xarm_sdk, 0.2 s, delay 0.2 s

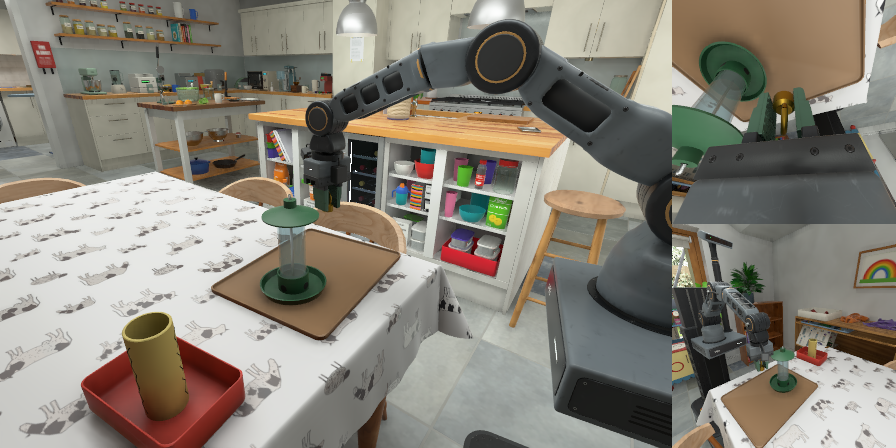R 644 -63 169, 0 0 -100, -36 -93 0, 25. Camera 290 600 444, 41 -82 -40, -89 -45 1
arm.set_servo_cartesian([643.6, -63.0, 168.5, -179.9, 0.0, -20.9])
arm.set_gripper_position(224)

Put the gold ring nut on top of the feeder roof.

arm.set_servo_cartesian([682.1, -27.0, 239.1, -180.1, -0.3, -13.1])
arm.set_gripper_position(0)
